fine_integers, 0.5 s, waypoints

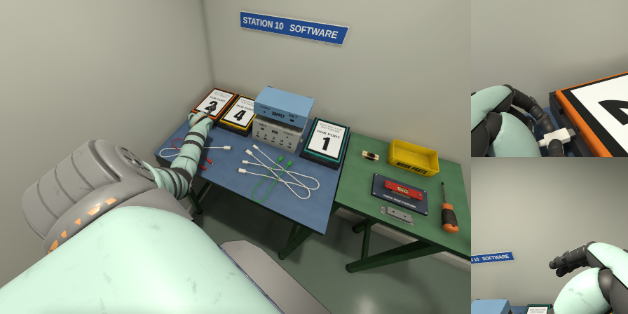R 428 -183 601, -1 84 -54, 100 5 5, 81, tips 13 -10 103, 18 89 104, 3 90 105. L 450 659 29, 59 23 -77, 29 -96 -6, 3, tips 15 -27 90, 17 -48 92, 5 -38 52. Base. Head 43 52. Camera 69 51 658, 42 42 -80, 68 -73 -3
42831,-18342,60121,-15622,-16761,-9024,8060,1260,-1033,10330,1784,8897,10428,338,8962,10529,45003,65858,2894,-27911,-3798,-9872,287,1515,-2736,9024,1660,-4801,9162,550,-3767,5189,0,0,0,7482,9007

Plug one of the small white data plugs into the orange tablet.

42879,-18302,60114,-15631,-16776,-9061,8060,1258,-1031,10331,1784,8896,10429,337,8961,10529,45607,66230,2923,-28362,-4135,-10032,0,1588,-3545,8649,1731,-4007,8664,550,-3774,5277,-12,7,-2,7477,9003
